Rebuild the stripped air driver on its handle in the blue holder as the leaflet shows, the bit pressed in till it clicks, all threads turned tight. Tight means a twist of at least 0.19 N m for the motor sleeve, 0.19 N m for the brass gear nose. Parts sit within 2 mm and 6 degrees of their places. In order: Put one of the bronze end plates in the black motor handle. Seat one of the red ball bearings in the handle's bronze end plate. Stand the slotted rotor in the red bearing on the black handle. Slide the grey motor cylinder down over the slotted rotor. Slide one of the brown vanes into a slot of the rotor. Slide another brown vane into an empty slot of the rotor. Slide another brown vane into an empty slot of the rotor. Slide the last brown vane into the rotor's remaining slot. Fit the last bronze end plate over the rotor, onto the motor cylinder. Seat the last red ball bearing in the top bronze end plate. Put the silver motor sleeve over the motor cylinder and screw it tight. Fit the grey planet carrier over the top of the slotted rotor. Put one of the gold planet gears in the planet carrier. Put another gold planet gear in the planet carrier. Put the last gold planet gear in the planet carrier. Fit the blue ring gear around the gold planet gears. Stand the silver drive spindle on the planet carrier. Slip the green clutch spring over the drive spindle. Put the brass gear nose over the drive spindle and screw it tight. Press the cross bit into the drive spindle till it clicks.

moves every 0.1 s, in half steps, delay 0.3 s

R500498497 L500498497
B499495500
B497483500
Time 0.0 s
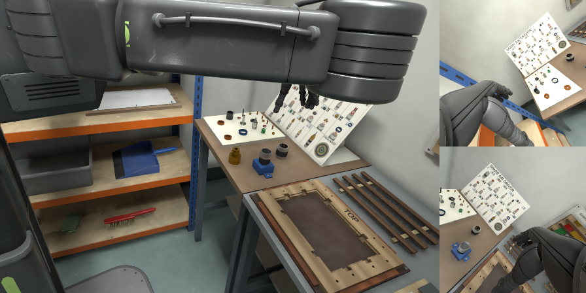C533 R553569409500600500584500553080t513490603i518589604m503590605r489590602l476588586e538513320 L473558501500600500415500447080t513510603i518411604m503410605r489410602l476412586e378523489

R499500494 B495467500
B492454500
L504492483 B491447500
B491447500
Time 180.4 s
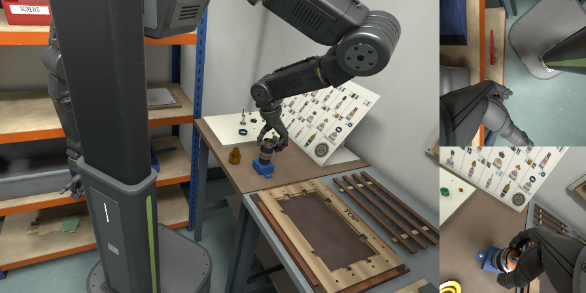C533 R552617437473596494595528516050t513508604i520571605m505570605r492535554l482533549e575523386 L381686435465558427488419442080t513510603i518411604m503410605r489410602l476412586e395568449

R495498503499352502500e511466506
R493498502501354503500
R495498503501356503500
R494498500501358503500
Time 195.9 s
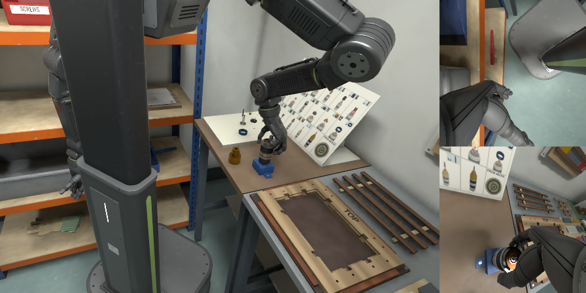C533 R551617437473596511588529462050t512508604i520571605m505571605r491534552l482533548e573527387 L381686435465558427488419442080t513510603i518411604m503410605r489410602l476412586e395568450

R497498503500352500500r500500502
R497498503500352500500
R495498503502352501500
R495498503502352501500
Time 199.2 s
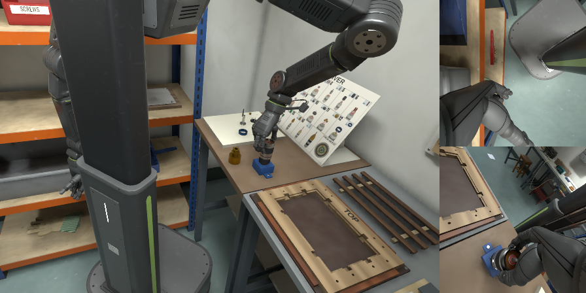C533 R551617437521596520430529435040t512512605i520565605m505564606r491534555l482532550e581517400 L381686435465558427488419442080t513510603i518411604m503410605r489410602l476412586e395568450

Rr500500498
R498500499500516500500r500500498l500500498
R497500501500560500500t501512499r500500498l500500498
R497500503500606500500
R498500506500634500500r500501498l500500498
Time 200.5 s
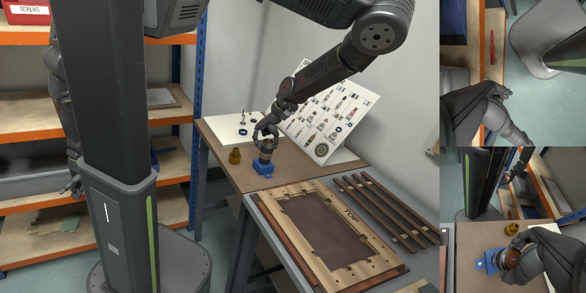C533 R551617437525595483421530553038t512514604i520564605m505564605r492535548l482534543e579514390 L381686435465558427488419442080t513510603i518411604m503410605r489410602l476412586e395568450

R504500499501646498500
R504500499501648498500
R503500499501648496500
R503500497501648498500
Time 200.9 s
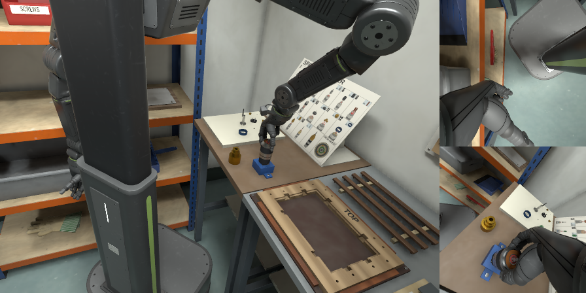C533 R551617437504595470484530594038t511514604i520564605m505564605r492536547l482534543e578513385 L381686435465558427488419442080t513510603i518411604m503410605r489410602l476412586e395568450

R501500496501648498500
R500500494501648498500
R497500495499648497500t504512498l500501500
R497500495498648499500
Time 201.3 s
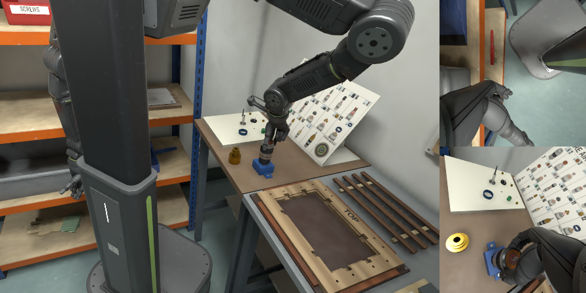C533 R552618437480595477561530573038t512514604i520564605m505564605r492536547l482534543e576517383 L381686435465558427488419442080t513510603i518411604m503410605r489410602l476412586e395568450

R497500495498636499500
R497500497498596499500
hold
hold
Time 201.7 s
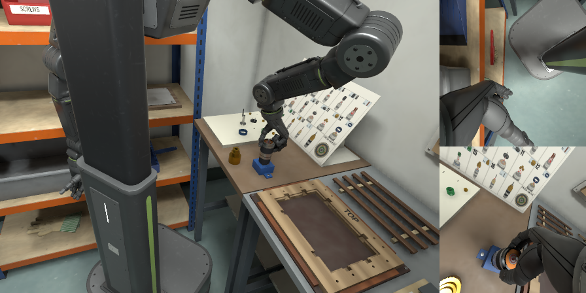C533 R552618437470596500596530501037t512514604i520564605m505564605r492536547l482535543e573525384 L381686435465558427488419442080t513510603i518411604m503410605r489410602l476412586e395568450

hold
hold
Rt502508499i499495500m500495499
Rt500502500i500499500m500499500
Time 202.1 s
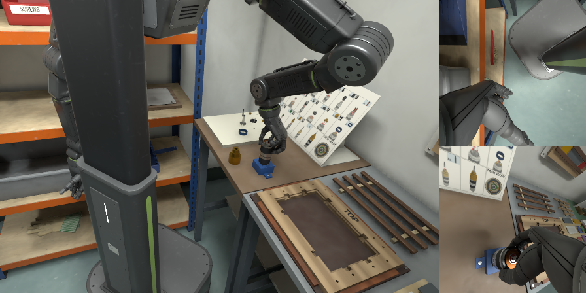C533 R552618437473596512588529462037t513514604i520565605m505564605r492536547l481535543e572529385 L381686435465558427488419442080t513510603i518411604m503410605r489410602l476412586e395568450

Rt500499500i500501500m500501500
Rt500499500i500501500m500502500
Rt501498500i500502500m500502500
Rt501498500i500502500m500502500
Rt500496500i500505500m500505500r500500501l500500501
Ri500503500m500504500r500500503l501498502
Rr500499503l501498503
Rr500498505l501499505
R498500499500490500500r500499504
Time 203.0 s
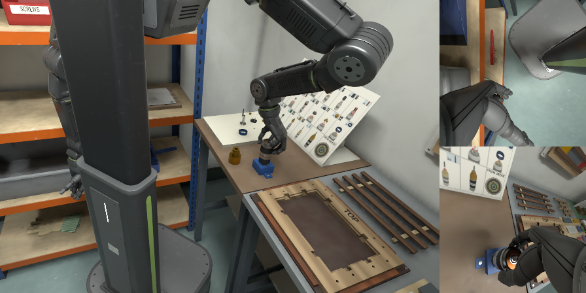C533 R551618437473596512588529462045t513511604i520569605m505568605r492536547l481535543e572529385 L381686435465558427488419442080t513510603i518411604m503410605r489410602l476412586e395568450

R499500502500448500500r500500503l500500503
R501500504500402500500r500500502
R500498506500370500500r500500502l500500501
R498498506500356500500
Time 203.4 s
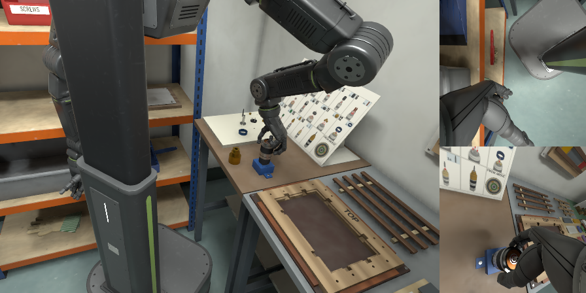C533 R551618437473596511588529463049t513508604i520570605m505571605r492534553l482533548e572529385 L381686435465558427488419442080t513510603i518411604m503410605r489410602l476412586e395568450

R496498505500352500500r500500501
R494498505500352500500
R494498505502352501500
R494498505502352501500
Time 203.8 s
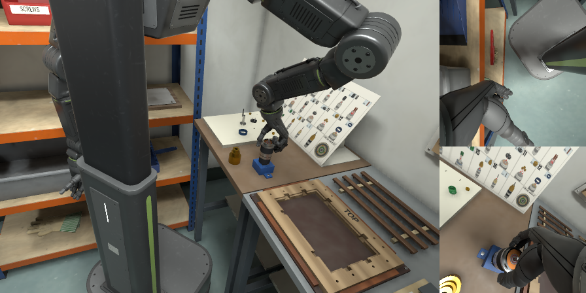C533 R551618437471596496595530513049t513508604i520570605m505571605r492534555l482533549e574523384 L381686435465558427488419442080t513510603i518411604m503410605r489410602l476412586e395568450

R495498503501352503500
R494500500499352502500
R496498501502356501500
R495498503502358501500e515488526
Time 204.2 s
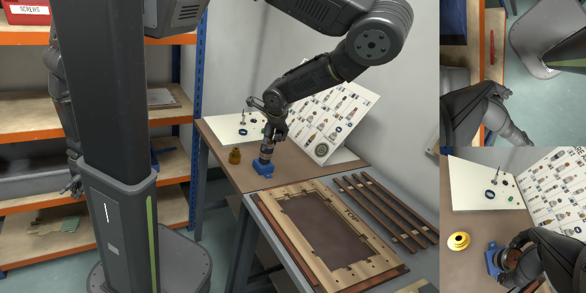C533 R551618437487595473543530585049t513508604i520570605m505571605r492534555l482533550e576516383 L381686435465558427488419442080t513510603i518411604m503410605r489410602l476412586e395568450

R495498503502360501500
R496498501501360503500
R494498498499358502500
R495498496499354502500
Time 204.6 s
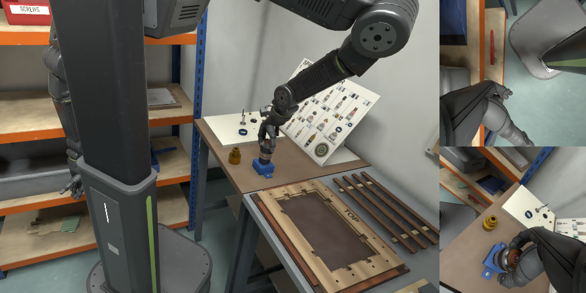C533 R551618436512595472464530588049t513508604i520570605m505571605r492534555l482533550e577513385 L381686435465558427488419442080t513510603i518411604m503410605r489410602l476412586e395568450

R495498496499352502500
R495498494497352501500
R497498495497352501500
R501498496497356501500
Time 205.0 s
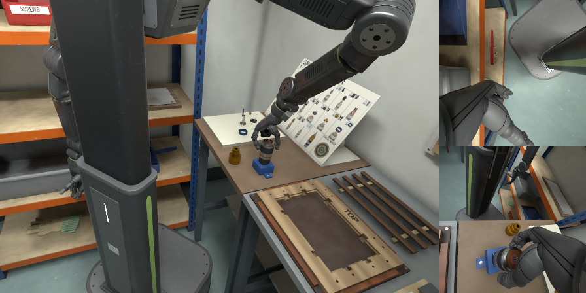C533 R551618437529595490411530533049t513508604i520570605m505571605r492534555l482533550e579514390 L381686435465558427488419442080t513510603i518411604m503410605r489410602l476412586e395568450

R501500498497394501500
hold
hold
hold
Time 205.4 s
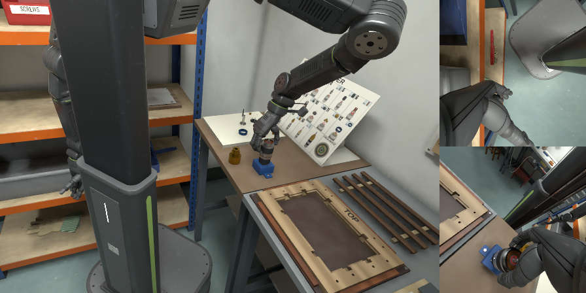C533 R551618436526595515416530454049t513508604i520570605m505571605r492534555l482533550e580518396 L381686435465558427488419442080t513510603i518411604m503410605r489410602l476412586e395568450

hold
Rt500502500i500498500m500498500
Rt500505500i500495500m500495500
Rt500505500i500495500
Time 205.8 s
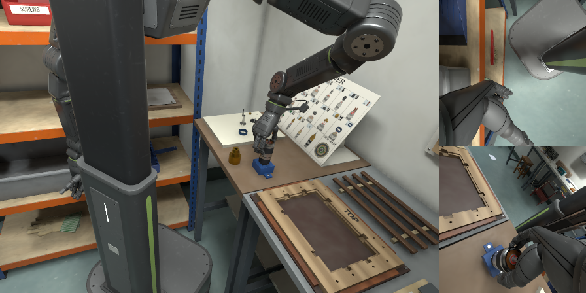C533 R551618437521596520431529434049t513508604i520570605m505571605r492534555l482533550e580519398 L381686435465558427488419442080t513510603i518411604m503410605r489410602l476412586e395568450

Rt500505500i500495500m500495500
Rt500504500i500495500m500495500
Rt499500500i500499500m501500500
Rt500505499i500498499m500498499r500500499
Rt501510499i499496500m500496499r500500497l500500498
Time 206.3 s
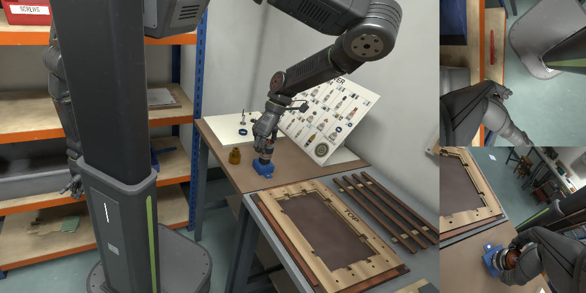C533 R551618437521596520431529434040t513512605i520565605m505565606r492534555l482533550e580519398 L381686435465558427488419442080t513510603i518411604m503410605r489410602l476412586e395568450

Rt501513498i499494499m500494498
Rt501511499m500495499l501500498
Rt501512498i499492499m500493499r500500498l501501498
R498498499r500500498
R498498499500504500500i499493499r500500498l500500498
R497498501501542498500r500500498l500500498
R497498503501588498500e501484484
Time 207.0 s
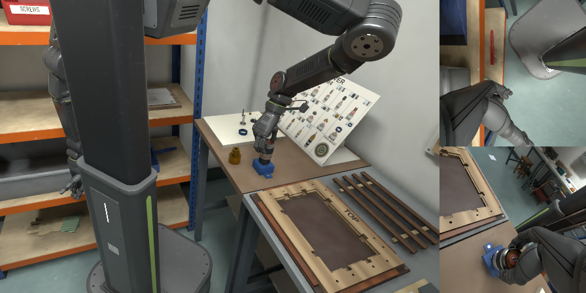C533 R551618437521596520430529434038t513514604i520565605m505565605r492534552l483533547e580519398 L381686435465558427488419442080t513510603i518411604m503410605r489410602l476412586e395568450

R496498505501626498500r500500498l500500498
R498498506500642500500
R498498506502648501500
R501498504502648501500r500501499l500501499
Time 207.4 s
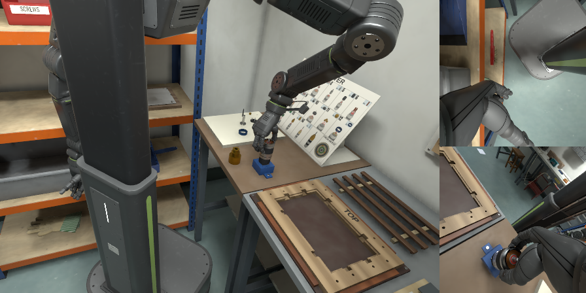C533 R551618437525596515419529449038t512514604i520565605m505564605r492534550l482534545e580518397 L381686435465558427488419442080t513510603i518411604m503410605r489410602l476412586e395568450

R503498505503646499500
R503498505500644500500
R503498503500642500500
R504498501502640501500r499501499
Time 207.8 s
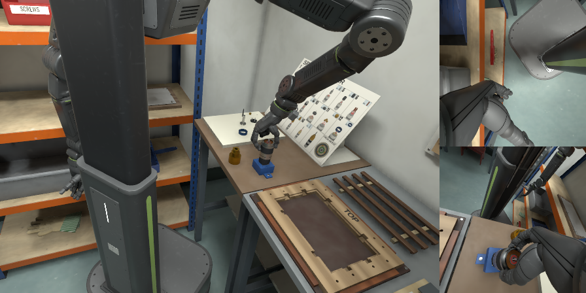C533 R551618437528595491408530527038t512514604i520565605m505565605r492534548l482534543e580515391 L381686435465558427488419442080t513510603i518411604m503410605r489410602l476412586e395568449

R504498501503642499500
R504500499503644499500
R504500499501648498500
R505498497501648498500
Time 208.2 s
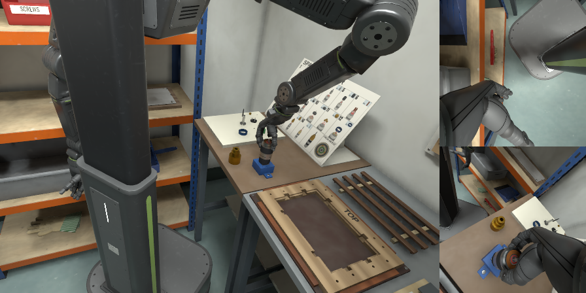C533 R551618437513595473458530585038t512514604i520565605m505565605r492535548l482535543e578513386 L381686435465558427488419442080t513510603i518411604m503410605r489410602l476412586e395568449

R503498497501650498500
R503498497501648498500
R502500494499648497500t503511498m500493498r500501500
R500498494499648497500
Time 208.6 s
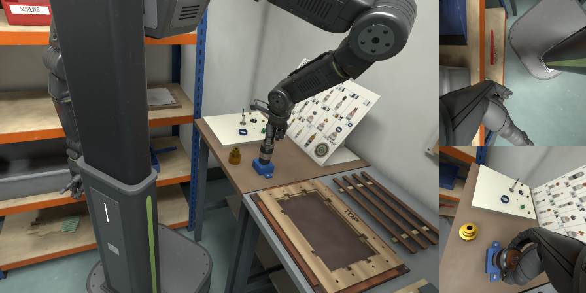C533 R551618437488595472536530588038t512514604i520565605m505565605r491535547l482535543e576516383 L381686435465558427488419442080t513510603i518411604m503410605r489410602l476412586e395568449

R498498493498648499500
R497498495498648499500
R497498495498614499500e489534513
R497498497498568499500
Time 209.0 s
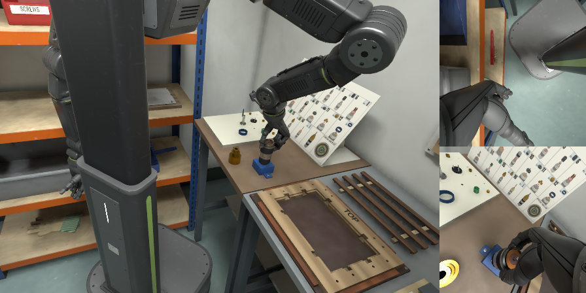C533 R552618437472596491591530530038t513514604i520565605m505565605r491536547l482535543e574522383 L381686435465558427488419442080t513510603i518411604m503410605r489410602l476412586e395568449

hold
hold
hold
hold
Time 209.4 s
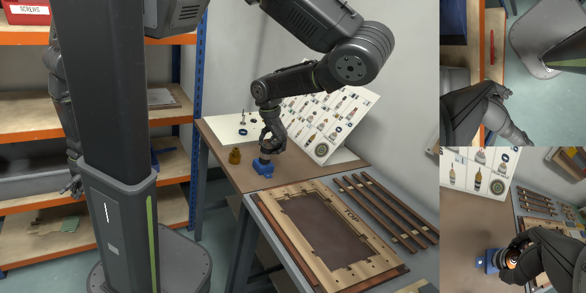C533 R552618437473596511589529465038t513514604i520565605m505564605r491536547l482535543e572528385 L381686435465558427488419442080t513510603i518411604m503410605r489410602l476412586e395568450

R497498501t501508499i500495499m500496499
Rt500502500i500499500m500499500
Rt500499500i500501500m500501500
Rt500498500i500501500m500501500
Rt500498500i500502500m500502500
Rt500497500i500502500m500502500
Rt500496500i499504500m500504500
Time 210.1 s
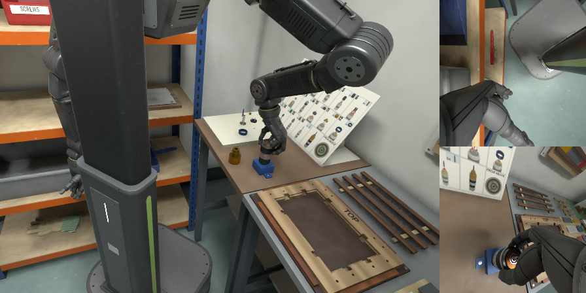C533 R551618437473596512588529462042t513512604i520567605m505566605r491536547l482535543e572529385 L381686435465558427488419442080t513510603i518411604m503410605r489410602l476412586e395568450

Ri499503500
Rr500498502l500500502
Rr500499502l500499503
R500500500500486500500r500498506l501498505
R499500502500442500500l500499503
R501500504500396500500r500500503l500500503
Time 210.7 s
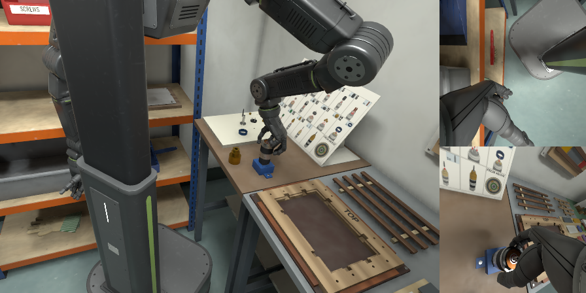C533 R551618437473596512587530462049t513508604i520571605m505571605r491535548l482535544e572529385 L381686435465558427488419442080t513510603i518411604m503410605r489410602l476412586e395568450

R498498506500366500500t499500500r500500502l500500501
R498498506501356498500r500500502l500500501
R496498507500352500500l500500501
R496498507500352500500
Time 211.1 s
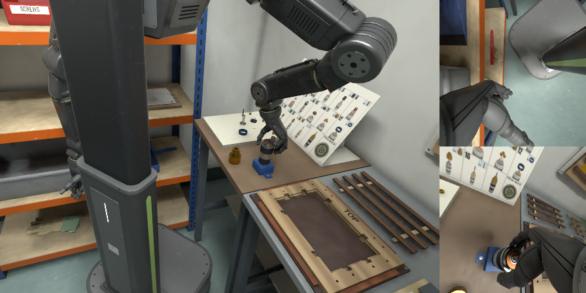C533 R551618437471595504594530486050t513508604i519571605m505571605r491534553l482533548e573527385 L381686435465558427488419442080t513510603i518411604m503410605r489410602l476412586e395568450

R494498505500350500500l501500501
R495498503502350501500
R496500501501352503500
R494500500501352503500
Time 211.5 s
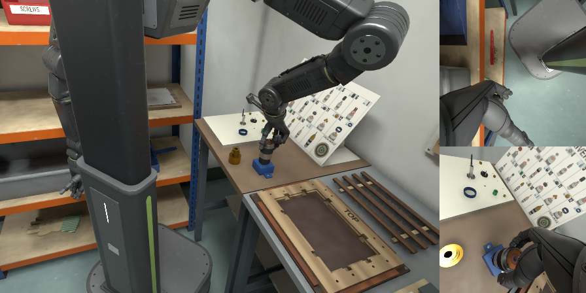C533 R551618437480595478566530569050t512508604i519571605m505571605r492534555l482533549e575520383 L381686435465558427488419442080t513510603i518411604m503410605r489410602l476412586e395568450

R496498501502356501500
R495498503502356501500
R495498503502358501500
R494498500499358502500e514504536
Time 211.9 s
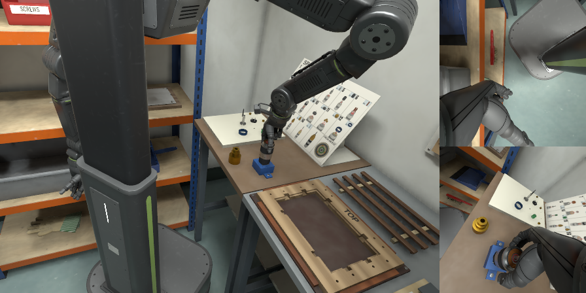C533 R551618436503595470489531595050t512508604i519571605m505571605r492534555l482533550e577514383 L381686435465558427488419442080t513510603i518411604m503410605r489410602l476412586e395568450

R494498498499356502500
R495498496499354502500
R495498496499352504500
R497498495497352501500
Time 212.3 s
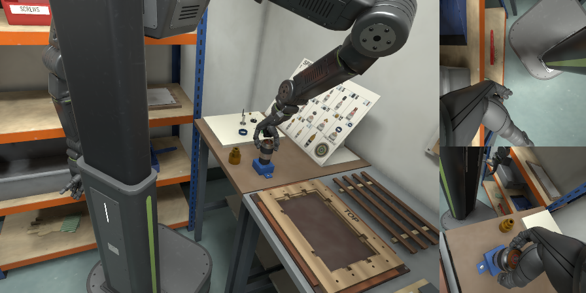C533 R551618437523595480429530563050t512508604i519571605m505571605r492534555l482533550e578514387 L381686435465558427488419442080t513510603i518411604m503410605r489410602l476412586e395568450

R499498496497352501500
R501498496498360499500
R501498498497400501500
R500498500498446499500
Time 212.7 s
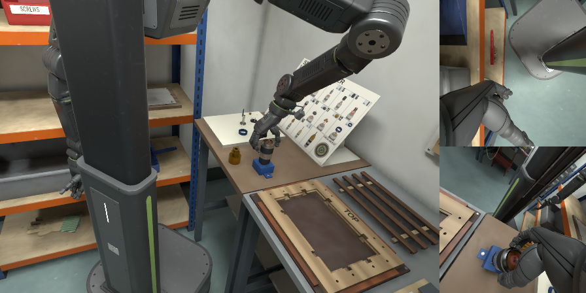C533 R551618436529595508407530478050t512508604i519571605m505571605r492534555l482533550e580516393 L381686435465558427488419442080t513510603i518411604m503410605r489410602l476412586e395568449

R497498501498480499500
hold
R497500501
hold
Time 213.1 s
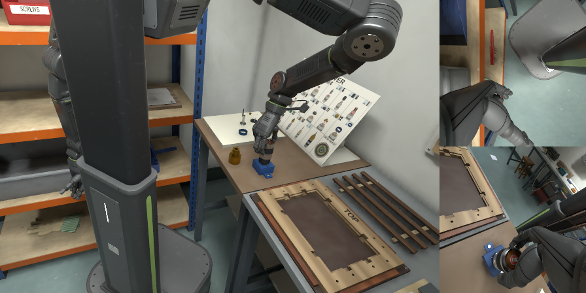C533 R551618437521596521431529433050t512508604i519571605m505571605r492534555l482533550e580519398 L381686435465558427488419442080t513510603i518411604m503410605r489410602l476412586e395568449

Rt500505500i500495500m500495500
hold
Rt500505500i500495500m500495500
Rt500504500i500495500m500495500
Rt500499500m500495500
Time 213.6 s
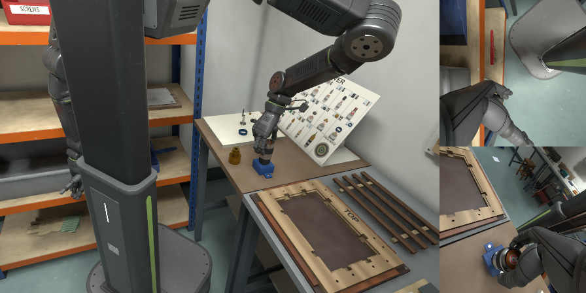C533 R551618437521596521433529432048t512509604i519570605m505570605r492534555l482533550e580519398 L381686435465558427488419442080t513510603i518411604m503410605r489410602l476412586e395568449

Rt500503500i500499500m500499500
Rt501508499i500498500m500498499r500500499l500500499
Rt501514498i500496499m500496498r500500497l500500498
Ri500495499m500495498
Rt501512498i499493499m500493498l501500498
Rm500493499r500500498l501500498
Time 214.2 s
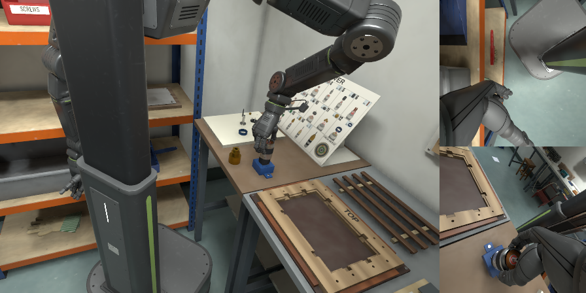C533 R551618437521596521433529432040t513512605i520565605m505565606r492534555l482533550e580519398 L381686435465558427488419442080t513510603i518411604m503410605r489410602l476412586e395568449

Rr500500498
R498498499500526500500r500500498l500500498
R497498501500572500500
R497500503501616498500r500500498l500500498
R496500505501638498500
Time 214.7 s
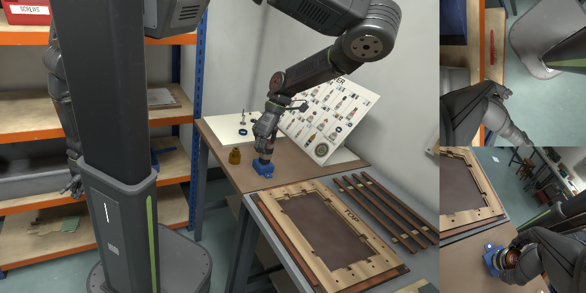C533 R551618437520596521433529432038t513514604i520564605m505564605r492534551l483533546e580519398 L381686435465558427488419442080t513510603i518411604m503410605r489410602l476412586e395568449

R498500506501646498500e498474468
R500498506502648501500r500501499l500501499
R503498505502648501500
R503500505502646501500
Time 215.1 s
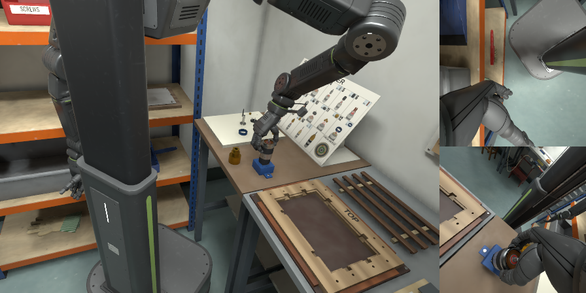C533 R551618437529596507408530475038t512514604i520564605m505564605r492534549l482533544e580518394 L381686435465558427488419442080t513510603i518411604m503410605r489410602l476412586e395568449

R503500503503644499500
R503500503501642498500r500501499l500501499
R504500501500642500500
R504500499502644501500
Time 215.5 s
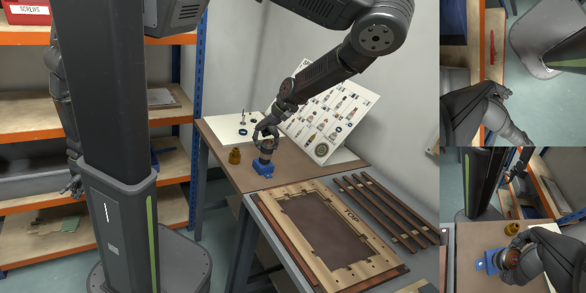C533 R551618437526595485416530545038t512514604i520564605m505565605r492534548l482534543e579514389 L381686435465558427488419442080t513510603i518411604m503410605r489410602l476412586e395568450

R506500500503648499500
R505500497501650496500
R505498497501632496500
R503498499501588498500
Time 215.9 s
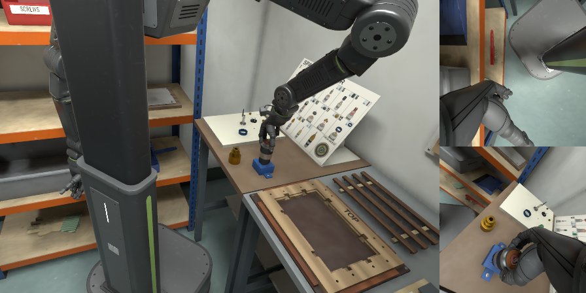C533 R551618437507595470476530592038t512514604i520564605m505565605r492535547l482535543e577514384 L381686435465558427488419442080t513510603i518411604m503410605r489410602l476412586e395568450

hold
hold
hold
hold
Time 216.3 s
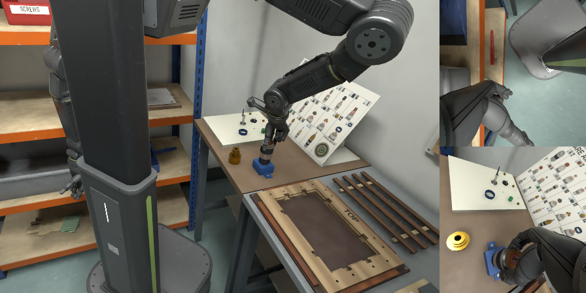C533 R552618437483596476555529578038t512514604i520565605m505565605r492535547l482535543e575517383 L381686435465558427488419442080t513510603i518411604m503410605r489410602l476412586e395568450

Rt503515498i499492499m500491498r499501500
R498500499500502500500t503524494i499487497m500487496l500500501
R498500499500514500500t504529492i499485497m500485495
R499500497500528500500t504530491i498484497m500484495
R499498497498538499500
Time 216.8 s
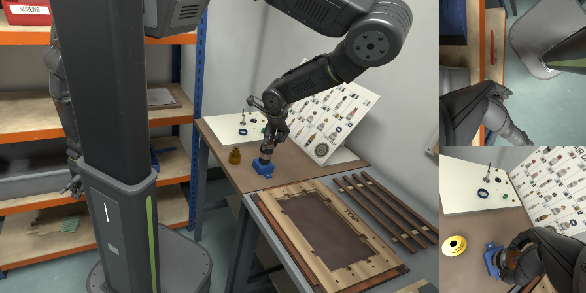C533 R552618437482596477560529575038t513514604i520564605m505565605r491536547l482535543e575518383 L381686435465558427488419442080t513510603i518411604m503410605r489410602l476412586e395568450

R499498497498542499500m500483495r500500499l500500499
R499500497497542501500
R501500498499542502500
R499500497499542502500
